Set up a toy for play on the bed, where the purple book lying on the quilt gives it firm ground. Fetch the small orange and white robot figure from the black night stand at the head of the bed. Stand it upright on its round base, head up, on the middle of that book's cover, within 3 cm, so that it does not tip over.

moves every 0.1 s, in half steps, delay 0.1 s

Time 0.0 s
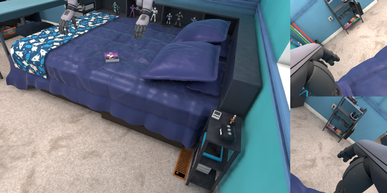C539 R371635591500600500461500408096t515488623i526605624m505606625r484606622l460602603e380546686 L497630584500600500539500592096t515512623i526395624m505394625r484394622l460398603e521561683

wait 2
Lr501511501l500502501
Lr504542494l505524507
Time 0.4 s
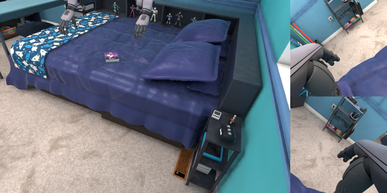C539 R371635591500600500461500408096t515488623i526605624m505606625r484606622l460602603e380546686 L497630584500600500539500592096t515512623i526395624m505394625r484394622l460398603e521561683

Lr505562467l511553495
Lr503549448l512559467
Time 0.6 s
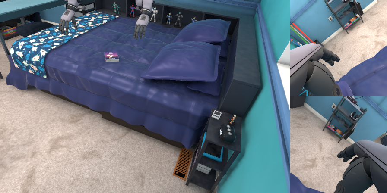C539 R371635591500600500461500408096t515488623i526605624m505606625r484606622l460602603e380546686 L497630584500600500539500592096t515512623i526395624m505394625r486412622l462406607e521561683

Lr501520459l507536454
Lr500503481l501509467
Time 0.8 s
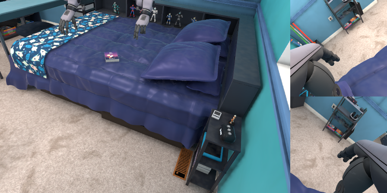C539 R371635591500600500461500408096t515488623i526605624m505606625r484606622l460602603e380546686 L497630584500600500539500592096t515512623i526395624m505394625r489460580l473461585e521561683

Lr500501493l499498486
Lr500500495l500499494
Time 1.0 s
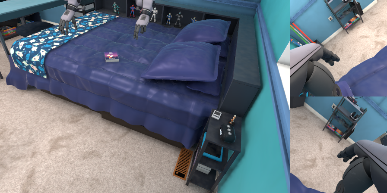C539 R371635591500600500461500408096t515488623i526605624m505606625r484606622l460602603e380546686 L497630584500600500539500592096t515512623i526395624m505394625r489460571l473463566e521561683

B502500500
B506502502
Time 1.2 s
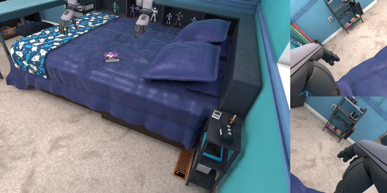C539 R371635591500600500461500408096t515488623i526605624m505606625r484606622l460602603e380546686 L497630584500600500539500592096t515512623i526395624m505394625r489460567l473462561e521561683

B512504503
B519506505
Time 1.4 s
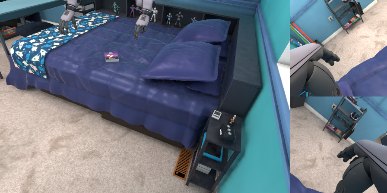C539 R372635590500600500461500408096t515488623i526605624m505606625r484606622l460602603e380546685 L497630583500600500539500592096t515512623i526395624m505394625r489460567l473463560e521561683

B526507506
B532509508
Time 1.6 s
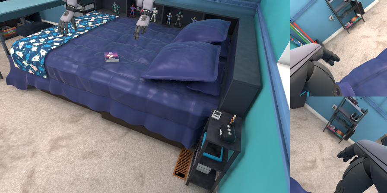C539 R372635585500600500462500408096t515488623i526605624m505606625r484606622l460602603e380546681 L498630579500600500538500592096t515512623i526395624m505394625r489460567l473463560e521561679

B537511510
B542513511
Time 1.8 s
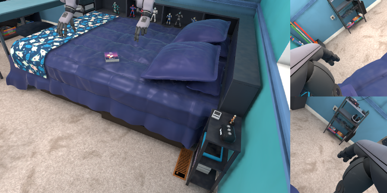C539 R373635577500600500463500407096t515488623i526605624m505606625r484606622l460602603e380546673 L498630572500600500537500593096t515512623i526395624m505394625r489460567l473463560e520561674

B549514513
B553515513
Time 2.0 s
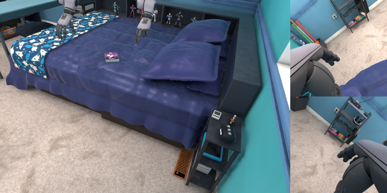C539 R375635566500600500464500407096t515488623i526605624m505606625r484606622l460602603e380546663 L500630564500600500536500593096t515512623i526395624m505394625r489460567l473463560e520561666

B557517515
B560518516
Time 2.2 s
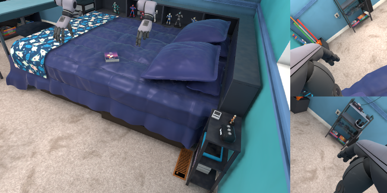C539 R376635553500600500466500406096t515488623i526605624m505606625r484606622l460602603e380546651 L502630553500600500534500594096t515512623i526395624m505394625r489460567l473463560e520561656

B565519517
B568520517
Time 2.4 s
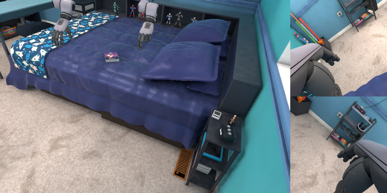C539 R378635542500600500468500405096t515488623i526605624m505606625r484606622l460602603e380546637 L504630545500600500532500595096t515512623i526395624m505394625r489460567l473463560e520561645

B570521518
B570521518
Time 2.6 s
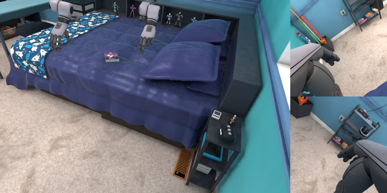C539 R382635521500600500471500404096t515488623i526605624m505606625r484606622l460602603e380546620 L507630528500600500529500596096t515512623i526395624m505394625r489460567l473463560e520561632

B571522518
B572522518
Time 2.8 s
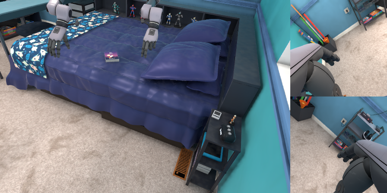C539 R386635504500600500474500404096t515488623i526605624m505606625r484606622l460602603e382546603 L511630514500600500527500596096t515512623i526395624m505394625r489460567l473463560e521561619

B574522519
B574522519
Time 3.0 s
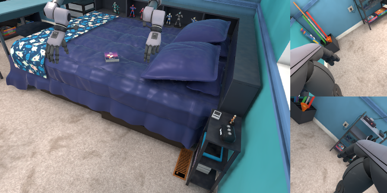C539 R389635492500600500475500403096t515488623i526605624m505606625r484606622l460602603e383546586 L514630504500600500525500597096t515512623i526395624m505394625r489460567l473463560e522561605

B571521519
B570521518
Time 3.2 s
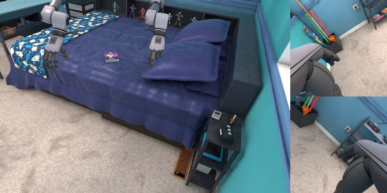C539 R395635469500600500479500402096t515488623i526605624m505606625r484606622l460602603e385546568 L519630486500600500521500598096t515512623i526395624m505394625r489460567l473463560e524561591

B567520517
B565520517
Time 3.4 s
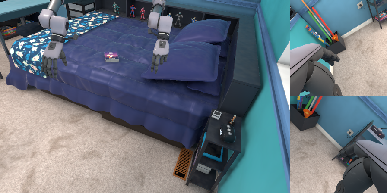C539 R399635457500600500481500402096t515488623i526605624m505606625r484606622l460602603e388546551 L523630476500600500519500598096t515512623i526395624m505394625r489460567l473463560e525561578

B562518516
B557517515
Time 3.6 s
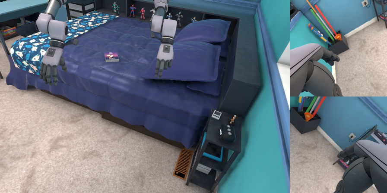C539 R405635438500600500484500401096t515488623i526605624m505606625r484606622l460602603e391546536 L529630461500600500516500599096t515512623i526395624m505394625r489460567l473463560e528561566

B553516514
B549514513
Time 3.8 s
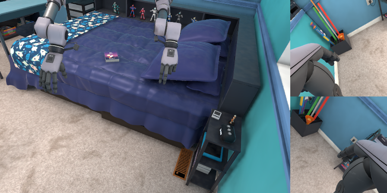C539 R410635425500600500486500401096t515488623i526605624m505606625r484606622l460602603e393546522 L533630451500600500514500599096t515512623i526395624m505394625r489460567l473463560e530561555

B545513511
B538511509
